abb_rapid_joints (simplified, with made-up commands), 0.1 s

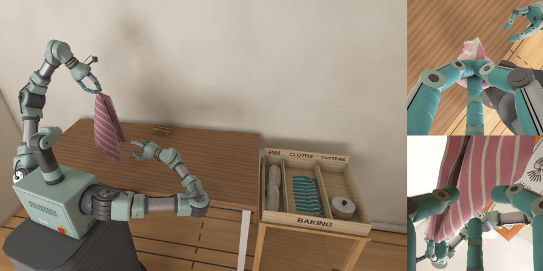R joints 69 64 -61 124 -43 34 26, 426 -88 1085, 14 99 -5, -99 14 2, 39, tips 0 -28 147, 24 14 146, -24 14 146. L joints 140 22 -76 60 -111 135 -94, 454 92 1371, 32 -39 -86, -24 -92 32, 0, tips 0 5 147, 4 -4 147, -11 -7 146. Torso joints 267. Base. Camera -457 -853 1880, 77 32 -55, 38 -93 -2
T_ROB_R: MoveAbsJ [68.8,63.7,-61.3,123.7,-42.9,34.0,26.4], v10, fine, tool0;
T_ROB_R: g_MoveTo 39.0;
T_ROB_R: Set_thumb [0.0,-27.6,146.8];
T_ROB_R: Set_index [23.9,13.6,146.3];
T_ROB_R: Set_middle [-23.8,13.6,146.3];
T_ROB_L: MoveAbsJ [139.7,22.0,-76.1,60.3,-110.6,135.4,-94.0], v10, fine, tool0;
T_ROB_L: g_MoveTo 0.1;
T_ROB_L: Set_thumb [0.0,5.3,146.7];
T_ROB_L: Set_index [4.4,-4.0,147.5];
T_ROB_L: Set_middle [-10.9,-6.8,146.2];
Set_torso [267.4];
Set_base [0.0,0.0,0.0];

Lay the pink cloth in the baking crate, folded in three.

T_ROB_R: MoveAbsJ [68.2,61.4,-61.8,119.8,-39.0,37.7,29.7], v200, fine, tool0;
T_ROB_R: g_MoveTo 39.5;
T_ROB_R: Set_thumb [0.0,-27.8,146.9];
T_ROB_R: Set_index [24.3,13.8,146.4];
T_ROB_R: Set_middle [-24.1,13.9,146.4];
T_ROB_L: MoveAbsJ [140.0,22.2,-76.4,58.2,-108.7,136.2,-100.0], v100, fine, tool0;
T_ROB_L: g_MoveTo 8.9;
T_ROB_L: Set_thumb [0.0,-10.4,137.7];
T_ROB_L: Set_index [-16.4,9.1,131.5];
T_ROB_L: Set_middle [6.8,4.0,134.6];
Set_base [-0.1,0.0,0.0];
